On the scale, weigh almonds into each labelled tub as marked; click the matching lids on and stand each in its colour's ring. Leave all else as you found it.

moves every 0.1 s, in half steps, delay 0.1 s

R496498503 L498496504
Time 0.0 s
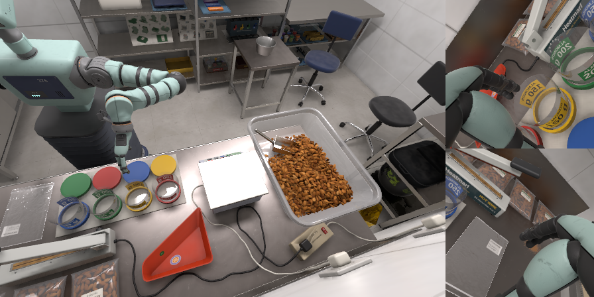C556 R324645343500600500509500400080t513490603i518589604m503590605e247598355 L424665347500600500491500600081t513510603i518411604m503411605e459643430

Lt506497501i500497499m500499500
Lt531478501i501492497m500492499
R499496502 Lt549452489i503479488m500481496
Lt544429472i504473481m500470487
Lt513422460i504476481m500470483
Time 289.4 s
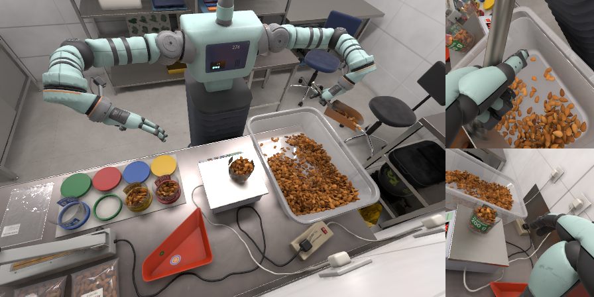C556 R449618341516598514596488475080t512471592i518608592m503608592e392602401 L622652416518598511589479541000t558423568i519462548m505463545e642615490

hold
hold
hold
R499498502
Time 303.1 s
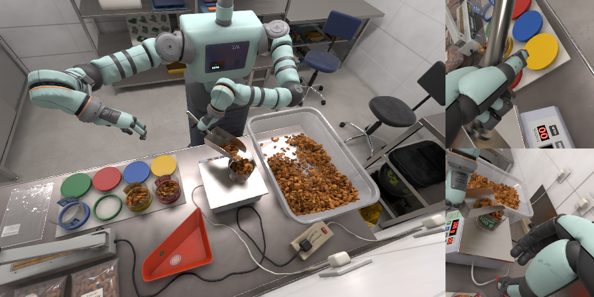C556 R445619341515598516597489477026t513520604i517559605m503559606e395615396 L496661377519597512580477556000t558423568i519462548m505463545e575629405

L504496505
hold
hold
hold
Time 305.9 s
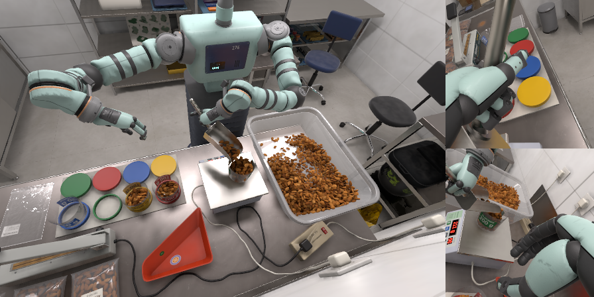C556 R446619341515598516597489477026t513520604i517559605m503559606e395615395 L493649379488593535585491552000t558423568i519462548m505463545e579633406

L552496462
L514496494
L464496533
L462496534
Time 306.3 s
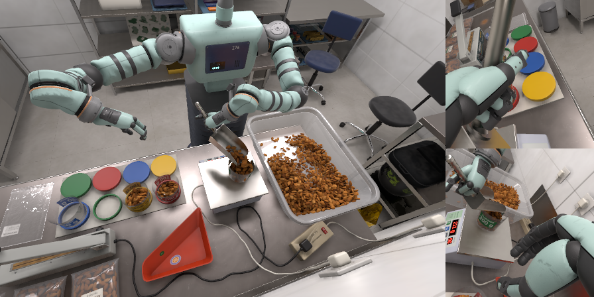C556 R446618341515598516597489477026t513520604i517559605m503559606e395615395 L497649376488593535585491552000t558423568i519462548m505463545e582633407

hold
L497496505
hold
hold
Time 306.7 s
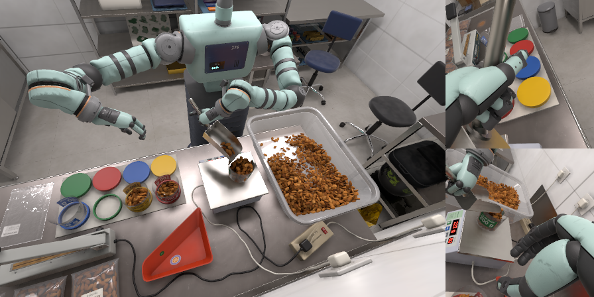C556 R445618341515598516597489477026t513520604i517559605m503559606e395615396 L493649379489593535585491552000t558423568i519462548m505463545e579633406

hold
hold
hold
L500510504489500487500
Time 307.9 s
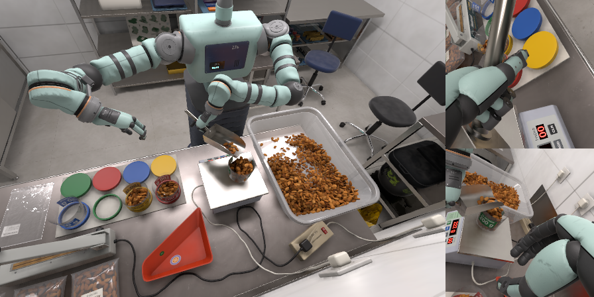C556 R445619341515598516597489477026t513520604i517559605m503559606e395615396 L495661379522597509578476557000t558423568i519462548m505463545e575627404

L575490508499490497500
L581486509500488500500e568498516
L581486509500486500500e567500520
L578486510501488498500
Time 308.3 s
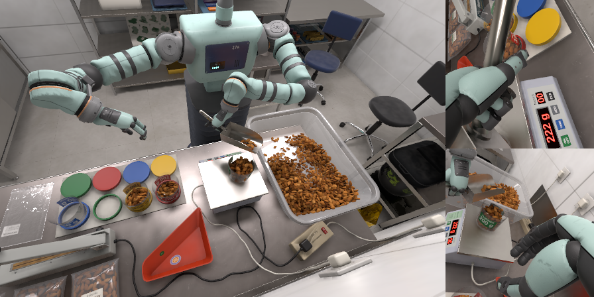C556 R446618341515598516597489477026t513520604i517559605m503559606e395615395 L512659380524597509572476565000t558423568i519462548m505463545e588626407

L577486509501488498500
L579486508500488500500
L581486509502488501500
L582486508502488501500
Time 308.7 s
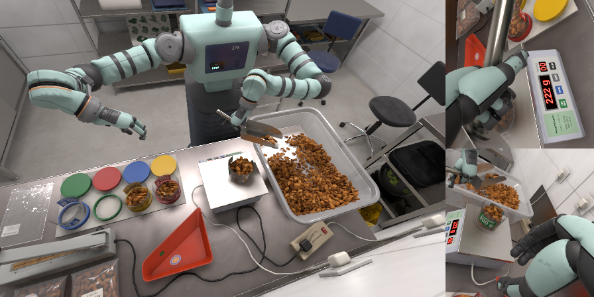C556 R445619341515598516597489477026t513520604i517559605m503559606e395615396 L529657382523597511566476571000t558423568i519462548m505463545e603624413

L581486505503488504500e560504545
L585486502503488506500
L585486502502488508500
L586488501504488509500
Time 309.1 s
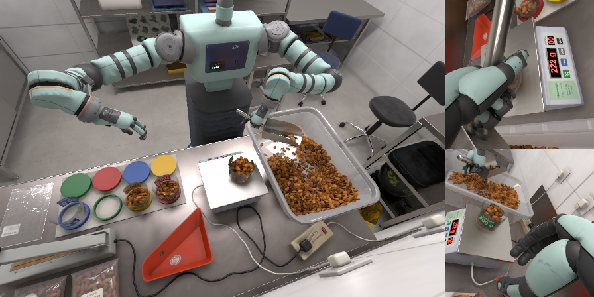C556 R446618341515598516597489477026t513520604i517559605m503559606e395615396 L547655383518597515560478576000t558423568i519462548m505463545e617624423

L587486499505490512500
L585486498504490514500e543508559
L587486499505488512500e537508558
L588486497505488512500e533502556
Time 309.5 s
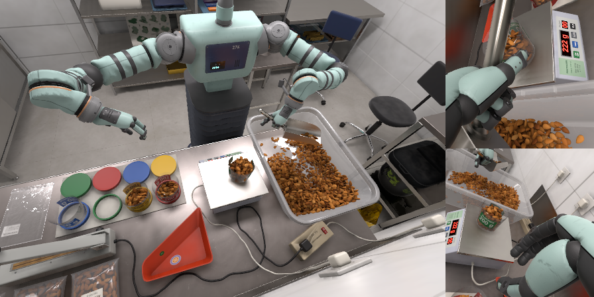C556 R446618341515598516597489477026t513520604i517559605m503559606e395615396 L563653382508598518557480580000t558423568i519462548m505463545e629625437

L581486498503490511500
L549492501502494505500
L517494502
hold
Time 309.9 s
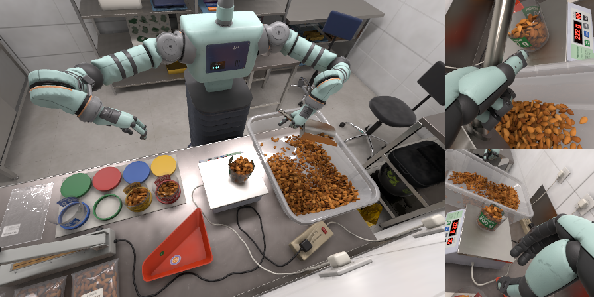C556 R446618341515598516597489477026t513520604i517559605m503559606e395615396 L579651382498598521552482583000t558423568i519462548m505463545e635625447

hold
hold
hold
hold
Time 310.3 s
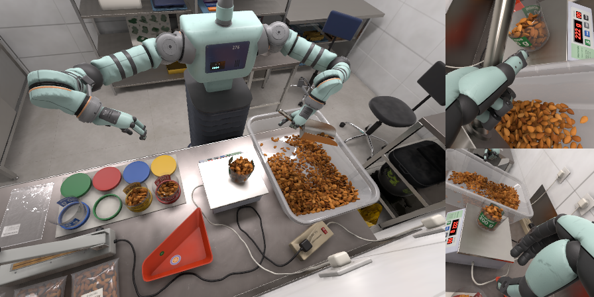C556 R445619341515598516597489477026t513520604i517559605m503559606e395615396 L579651381499598522552482583000t558423568i519462548m505463545e635625448

L499498502
hold
L499496502500500500500
hold
hold
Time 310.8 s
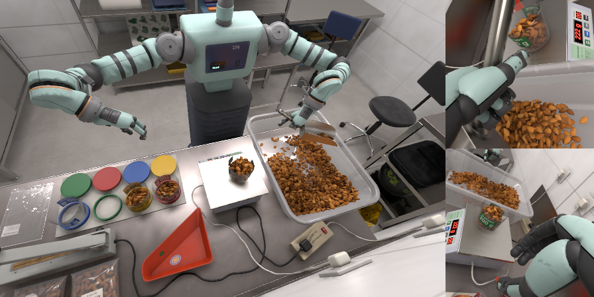C556 R446618341515598516597489477026t513520604i517559605m503559606e395615396 L579651381499598522552482583000t558423568i519462548m505463545e634625447

hold
R506500506498504499500
R540518514493516496500
R580534525488526493500
R597542527485532494500
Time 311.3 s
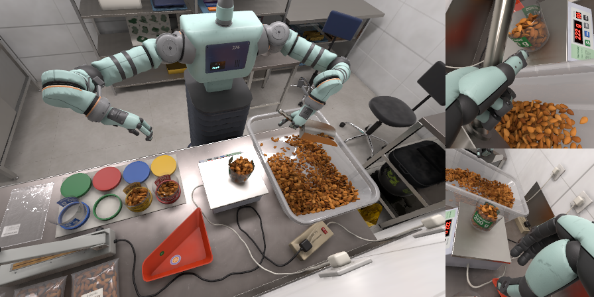C556 R452622342517598512594487470026t513520604i517559605m503559606e393617397 L579651381499598522552482583000t558423568i519462548m505463545e634625447

R600544529484534492500e504560509
R602544530485534490500e510560503
R603542528483534489500e519552494
R601544527482534491500e529548484
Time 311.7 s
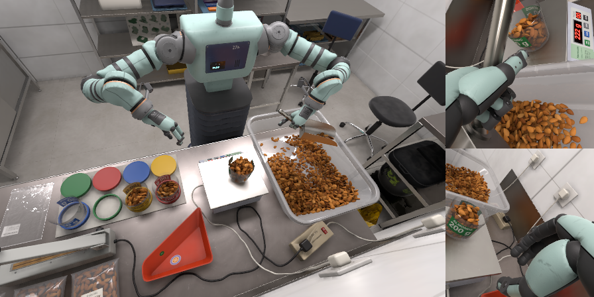C556 R474632347523597495583478449026t513520604i517559605m503559606e393629400 L579651381499598522552482583000t558423568i519462548m505463545e634625447

R600544529482534491500e541550474
R602544530485534490500e561558462
R602542530485534490500e584570457
R603542528482534491500e606580459
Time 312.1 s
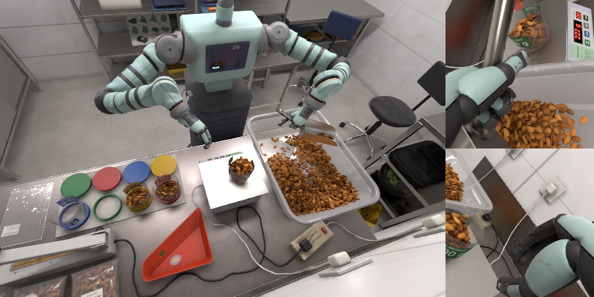C556 R493641351525595480568468434026t513520604i517559605m503559606e402640394 L579651381499598522552482583000t558423568i519462548m505463545e634625447

R605542529482534491500e624588471
R605542529482534491500e636588487
R596538529484530492500
R559522520489518494500
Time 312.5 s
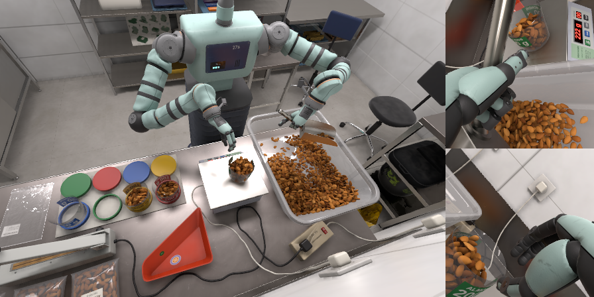C556 R518652357523588460544453424026t513520604i517559605m503559606e428658388 L579651381499598522552482583000t558423568i519462548m505463545e634624447

R519506510
hold
R495498502 L495496502
hold
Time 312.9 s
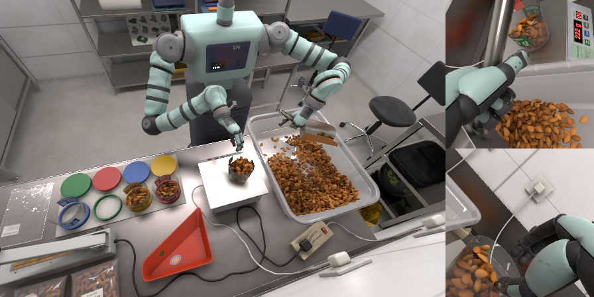C556 R523654358523587456540450423026t513520604i517559605m503559606e439664389 L579651382499598522552482583000t558423568i519462548m505463545e634625447

hold
R495520502
R492542502
R492548502
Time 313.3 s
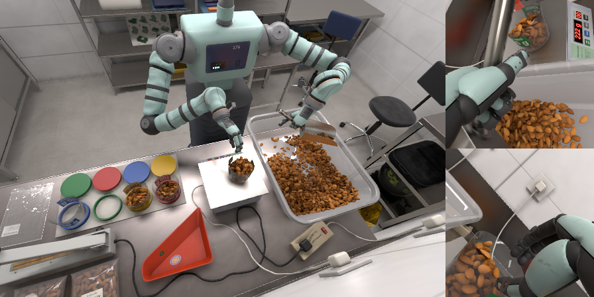C556 R523658358523587456540450423026t513520604i517559605m503559606e437665390 L579651381499598522552482583000t558423568i519462548m505463545e634625447

R494542503
R496524503e486500504
hold
hold
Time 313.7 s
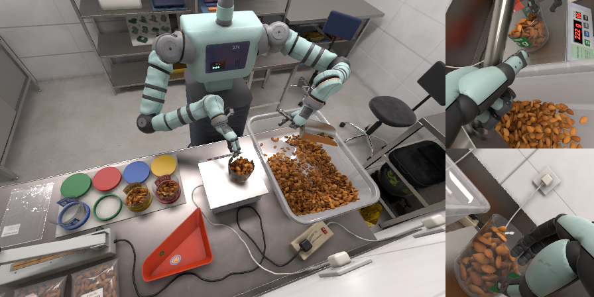C556 R522665359523587456540450423026t513520604i517559605m503559606e433666393 L579651382499598522552482583000t558423568i519462548m505463545e635625447

hold
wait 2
Rt500504500i500497500m500494499
hold
Ri500497501m500494500
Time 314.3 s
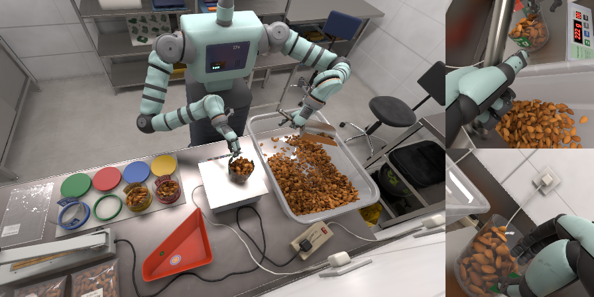C556 R522665359523587456540450423025t513520604i517559605m503558606e433666393 L579651381499598522552482583000t558423568i519462548m505463545e634625447

Rt500503500i500497500m500501500
Rt500503500i500496500m500502500
Ri500494500
Rt500503500
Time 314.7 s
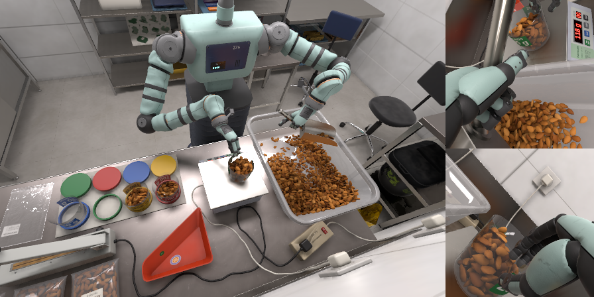C556 R522665358523587456540450423017t513525604i517555605m503555605e433666393 L579651381499598522552482583000t558423568i519462548m505463545e634625447

Rt500503500
Rt500503500i500501499
Rt500503500
Rt500503500i500501500
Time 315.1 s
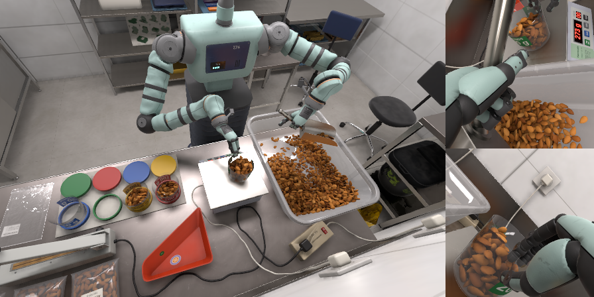C556 R522665358523587456540450423013t513528604i517552606m503556605e433666393 L579651381499598522552482583000t558423568i519462548m505463545e634625447

Rt500503500
Rt500503500i500501500
Rt499503500
Rt499503500
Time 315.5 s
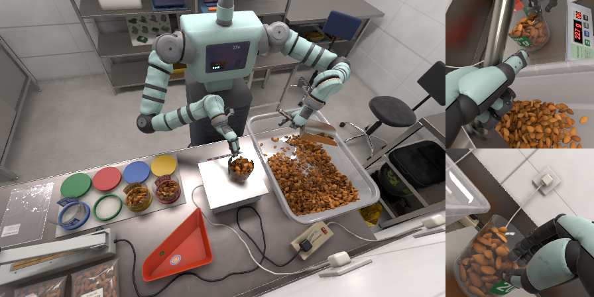C556 R522665359523587456540450423011t513531604i517553606m503556605e433666393 L579651381499598522552482583000t558423568i519462548m505463545e634625447

Rt500503500
Rt500503500
Rt500503500i500501500
Rt500503498i500497499m500498499
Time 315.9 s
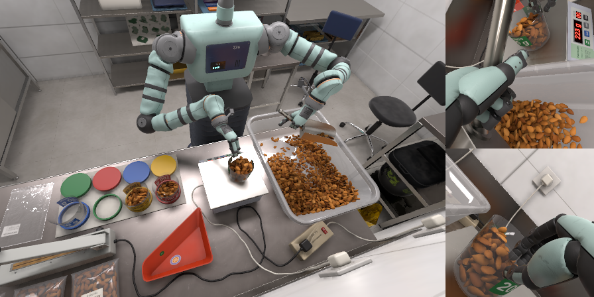C556 R522665359523587456540450423008t513534604i517554605m503556605e433666393 L579651381499598522552482583000t558423568i519462548m505463545e634625447

Rt500501500i500499500m500498500
Rt500501500i500497500m500495500
Rt500500501i500501500
Ri500502500m500495500
Rt501504498i500497499m500499499
